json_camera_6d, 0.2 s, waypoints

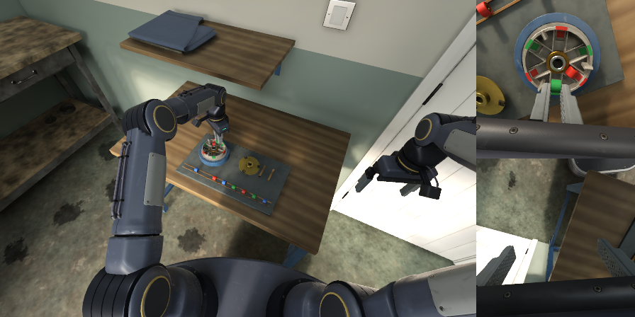R 393 85 588, 0 60 80, -100 -8 6, 110. L -82 -84 917, 0 60 80, -55 -67 50, 13. Base. Camera 783, 0 -60 -80
{"right": {"position": [0.393, 0.085, 0.588], "rotation": [-0.096, 0.797, -0.597, -0.995, -0.076, 0.058], "gripper": 0.110}, "left": {"position": [-0.082, -0.084, 0.917], "rotation": [-0.836, 0.439, -0.329, -0.548, -0.669, 0.502], "gripper": 0.013}, "base": [0.000, 0.000, 0.000]}

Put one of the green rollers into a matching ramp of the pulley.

{"right": {"position": [0.393, 0.085, 0.588], "rotation": [-0.096, 0.797, -0.596, -0.995, -0.076, 0.058], "gripper": 0.110}, "left": {"position": [-0.080, -0.083, 0.923], "rotation": [-0.839, 0.436, -0.326, -0.544, -0.669, 0.506], "gripper": 0.008}, "base": [0.000, 0.000, 0.000]}
